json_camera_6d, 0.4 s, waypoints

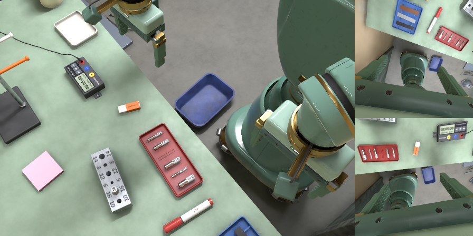R -79 -159 720, 0 45 90, -69 -65 32, 110. L 173 75 536, 1 44 90, -69 -65 32, 110. Camera 837, 0 -44 -90
{"right": {"position": [-0.079, -0.159, 0.720], "rotation": [-0.725, 0.616, -0.308, -0.689, -0.650, 0.322], "gripper": 0.110}, "left": {"position": [0.173, 0.075, 0.536], "rotation": [-0.724, 0.620, -0.301, -0.690, -0.648, 0.323], "gripper": 0.110}}

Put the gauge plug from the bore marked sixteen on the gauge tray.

{"right": {"position": [-0.078, -0.158, 0.719], "rotation": [-0.724, 0.617, -0.309, -0.690, -0.649, 0.321], "gripper": 0.110}, "left": {"position": [0.170, 0.075, 0.538], "rotation": [-0.724, 0.619, -0.305, -0.690, -0.649, 0.320], "gripper": 0.110}}
